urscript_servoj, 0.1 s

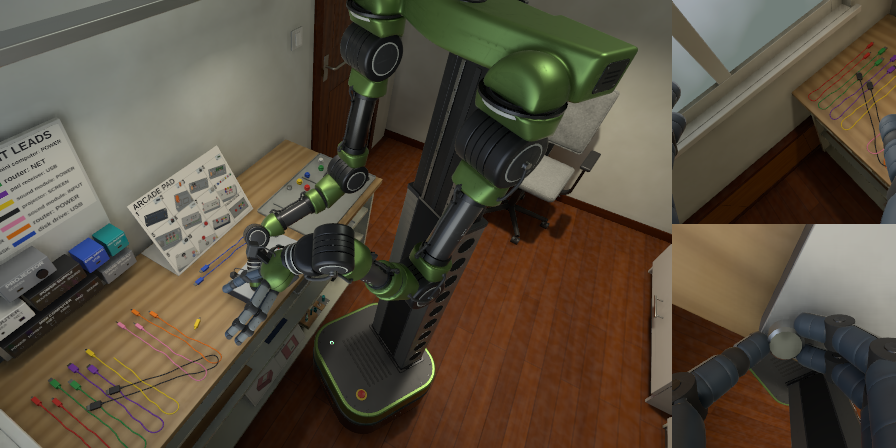R joints -4 -1 76 39 -61 103, 459 -135 63, -1 -2 -100, -41 -91 2, 15, tips 0 -17 144, 12 15 145, -12 15 145. L joints 0 8 133 34 -98 69, 597 166 522, 85 5 -53, -16 -93 -34, 126, tips 0 75 145, 12 -75 147, -12 -74 146. Torso joints 825. Base. Camera 658 595 1184, -38 -59 -72, -88 48 7
servoj([-0.0718, -0.0187, 1.3325, 0.6828, -1.0680, 1.7992]) # right
rq_move(224) # right
set_thumb([0.000, -0.017, 0.144]) # right
set_index([0.012, 0.015, 0.145]) # right
set_middle([-0.012, 0.015, 0.145]) # right
servoj([-0.0010, 0.1444, 2.3184, 0.5990, -1.7074, 1.2006]) # left
rq_move(0) # left
set_thumb([0.000, 0.075, 0.145]) # left
set_index([0.012, -0.075, 0.147]) # left
set_middle([-0.012, -0.074, 0.146]) # left
set_torso([0.825])
set_base([0.000, 0.000, 0.0000])

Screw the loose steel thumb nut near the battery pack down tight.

servoj([-0.1161, -0.0825, 1.3964, 0.5560, -0.7955, 2.2264]) # right
rq_move(254) # right
set_thumb([0.000, -0.002, 0.138]) # right
set_index([0.012, 0.006, 0.142]) # right
set_middle([-0.012, 0.008, 0.142]) # right
servoj([-0.0025, 0.1446, 2.3185, 0.5975, -1.7072, 1.2013]) # left
set_index([0.012, -0.074, 0.147]) # left
set_base([0.000, 0.000, -0.0002])
